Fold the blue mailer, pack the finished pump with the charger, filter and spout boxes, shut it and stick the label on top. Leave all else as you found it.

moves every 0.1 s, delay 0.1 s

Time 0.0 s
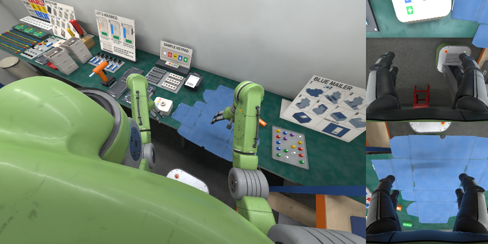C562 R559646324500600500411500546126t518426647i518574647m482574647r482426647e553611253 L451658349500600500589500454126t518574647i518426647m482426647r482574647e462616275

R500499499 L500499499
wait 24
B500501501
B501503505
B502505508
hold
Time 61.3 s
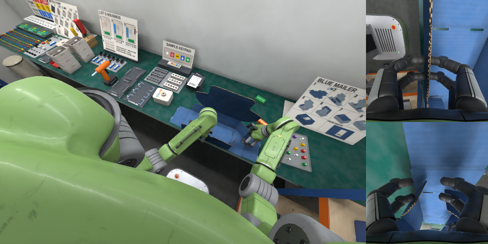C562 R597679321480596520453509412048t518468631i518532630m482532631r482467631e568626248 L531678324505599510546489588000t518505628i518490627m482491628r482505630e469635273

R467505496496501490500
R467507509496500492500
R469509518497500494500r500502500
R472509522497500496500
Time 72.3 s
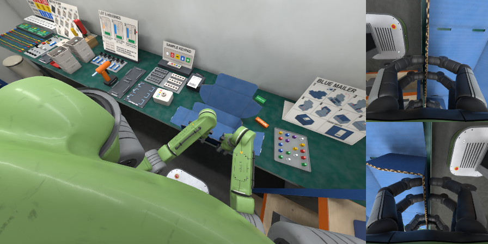C562 R559679308494598519455514412010t518487630i518513630m482513630r482487630e550627221 L531679324506599510545489589000t518505629i518491628m482491629r482505630e468635273

Rt500505500i500495500m500496500r500505500
Rt500506500m500495500
Rt500505500i500495500m500495500r500505500
Rt500499500i500495500m500495500r500500499
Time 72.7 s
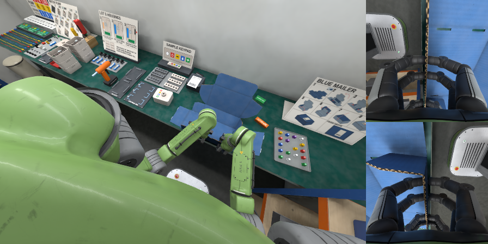C562 R559678308494598519455514412002t518491631i518509631m482509630r482490631e550627221 L531679323505599510545489589000t518505629i518491628m482491629r482505630e468635273

Rt500500499i500499500m500499500r500501499
Rt500507495i500491493m500491494r500511493
Rt500514490i500483486m500483487r500521486
Rt500518486i500477480m500477480r500526479
Rt500516488m500478482r500525481
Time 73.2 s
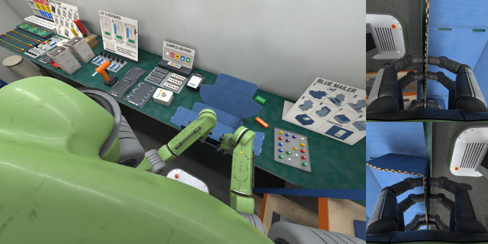C562 R559679308494598519455514412000t518492630i518506629m482506629r482492630e550627221 L531679323506599510545489589000t518505629i518491628m482491629r482505630e468635273

Ri500477482
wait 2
R500503500 L500506500t500493495i500512493m500514492r500486491
R500505501 L500503500t500501500i500501500m500501500r500499500
R501507502498499501500 L500501500i500499500m500499500r500501500
R502509503497499502500 L500499500t500502500i500498500m500498500r500501500
R502509503498500501500 Lt500502500i500498500m500498500r500502500
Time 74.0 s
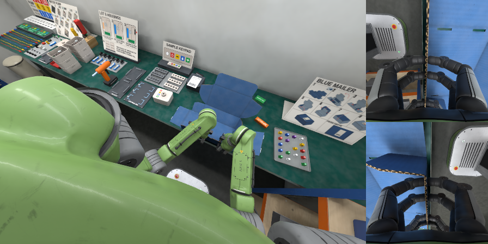C562 R559679308493598517455512412000t518493629i518507629m482507629r482492630e550627222 L531679323505599510545489589001t518507629i518490628m482490629r482507631e468635273

Lt500502499i500497500m500497500r500502499
Lt500510501i500491501m500491501r500511499
Lt500517500i500485502m500486501r500518499
Lt500521502i500481503m500482501r500522499
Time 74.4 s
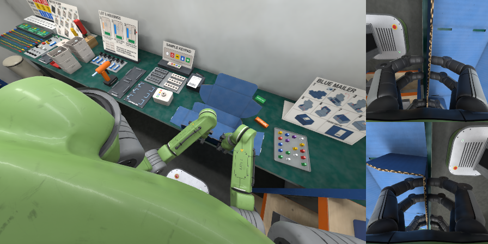C562 R559679309492598517454511412000t518493629i518507629m482507629r482492630e550627223 L531679323505599509545489589014t518514630i518485629m482485630r482514630e468635273

L499500502t500515501i500484505m500485502r500516500
L490500507i500491502m500491501
L480500513i500497499m500496500r500503501
L474500515m500499499
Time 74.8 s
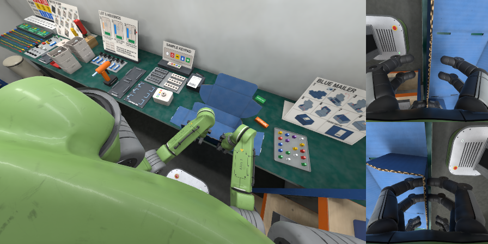C562 R559679309492598516454511412000t518493629i518507629m482507629r482492630e550627224 L527678325505599509545489589049t518532631i518468633m482468631r482532630e467635273

L473499516t500499499
L473500516
L473500517
L472500517
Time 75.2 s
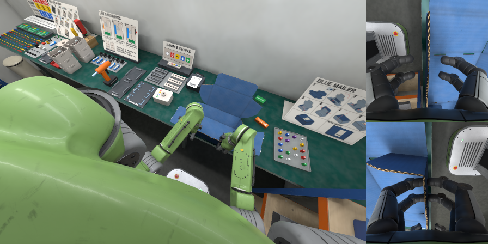C562 R559679309492598516454511412000t518493629i518507629m482507629r482492630e551627224 L515678332505599509545489589048t518532630i518468631m482468631r482533631e464635270

L472500519500501501500
L477501525
L485502532499500502500
L503502533498500502500
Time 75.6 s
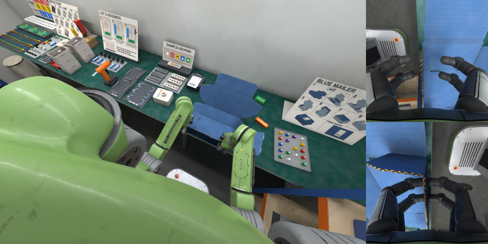C562 R560679309492598516454511412000t518493629i518507629m482507629r482492630e551627224 L504678341505600509546490588048t518532630i518468631m482468630r482533631e464635271

L522501529498500502500
L534501520
L539501510499500501500
L539501498m500502500
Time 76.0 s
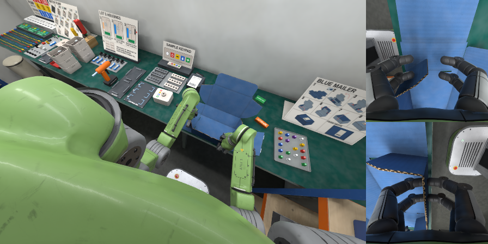C562 R560679309492598516454511412000t519493629i518507629m482507629r482492630e551627223 L514679351502600505546494588048t518532630i518468631m482467630r482533631e472634283

L537500489
L533500485m500502500
L526500486
L515501492500499500500
